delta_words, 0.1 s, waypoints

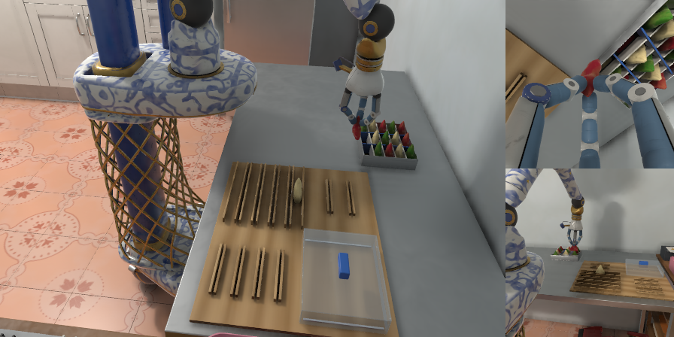R 280 492 885, 6 99 12, 99 -7 13, 10, tips 0 -12 147, 11 6 146, -11 6 146. Base. Camera 629, 1 60 80, 100 -2 0

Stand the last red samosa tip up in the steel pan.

R right 40 down 2 away 55 tipaway 0 close 10t500504499i497496498m504498498 B500500500
